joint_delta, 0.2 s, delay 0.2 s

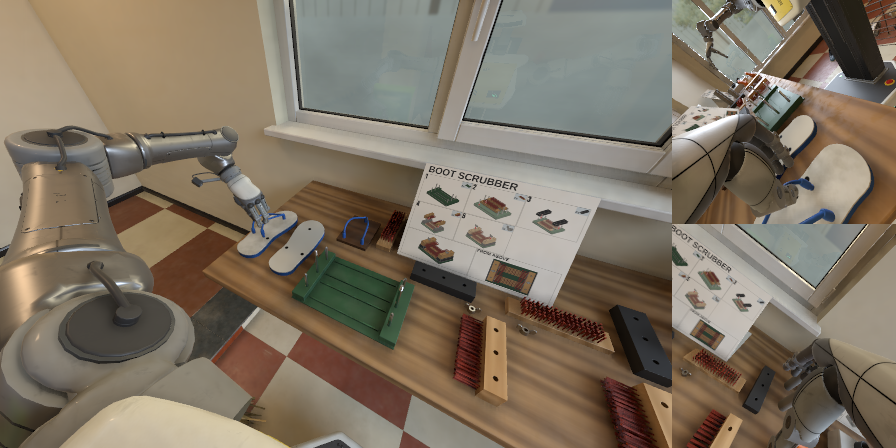R joints 17 110 -6 131 84 -58 50, 521 -428 299, 0 0 -100, 100 0 0, 104, tips 9 -10 133, 25 112 135, 7 113 135, -11 113 131. L joints 54 90 -67 76 143 -81 -112, 514 565 91, 13 -9 -99, 15 99 -8, 22, tips 16 -32 134, 25 -70 135, 6 -70 135, -11 -44 72. Torso joints 570. Base. Head 30 40. Camera 127 43 578, 66 38 -65, 50 -87 0

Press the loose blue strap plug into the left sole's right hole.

R502498501499501497499500 L501499495504499505500501t500501500i500500500m500500500r500500500 T499 B500500500 E499500
